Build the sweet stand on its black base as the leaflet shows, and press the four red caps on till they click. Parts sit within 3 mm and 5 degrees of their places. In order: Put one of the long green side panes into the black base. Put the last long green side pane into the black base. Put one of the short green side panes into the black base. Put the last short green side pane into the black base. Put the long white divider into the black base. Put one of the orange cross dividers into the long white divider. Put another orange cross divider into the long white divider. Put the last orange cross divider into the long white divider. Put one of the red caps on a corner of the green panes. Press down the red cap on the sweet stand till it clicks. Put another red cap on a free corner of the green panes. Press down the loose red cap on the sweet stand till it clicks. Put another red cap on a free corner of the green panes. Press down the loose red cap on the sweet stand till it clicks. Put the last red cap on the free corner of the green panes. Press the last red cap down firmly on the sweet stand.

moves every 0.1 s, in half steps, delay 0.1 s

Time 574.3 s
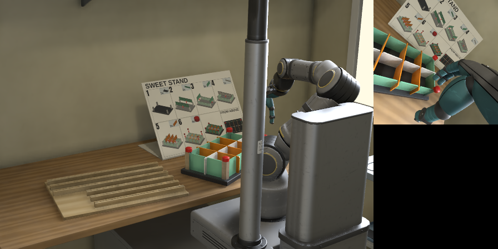C517 R565633695500600501459499591061t512502605i518576606m504576605e595584595

hold
hold
hold
hold
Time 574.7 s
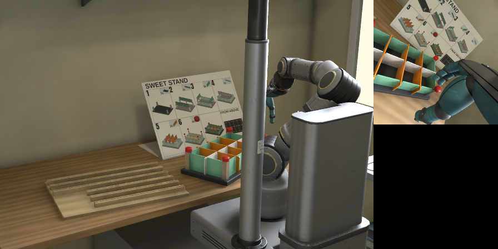C517 R565633693500600500459500591061t512502605i518576606m504576606e595584595

R499500503
hold
hold
hold
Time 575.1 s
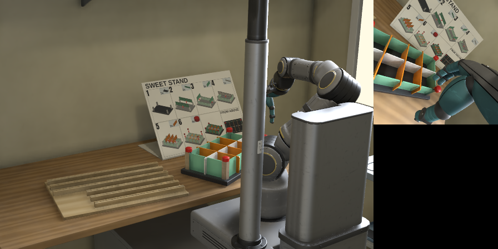C517 R565633694500600500459500591061t512502605i518576606m504576606e595584595

hold
hold
hold
hold
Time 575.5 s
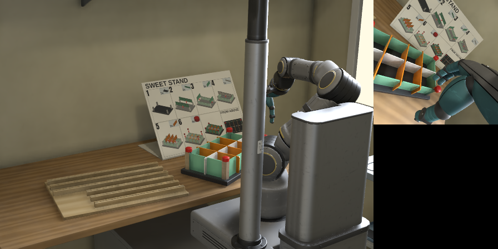C517 R565633694500600500459500591061t512502605i518576606m504576606e595584595

done
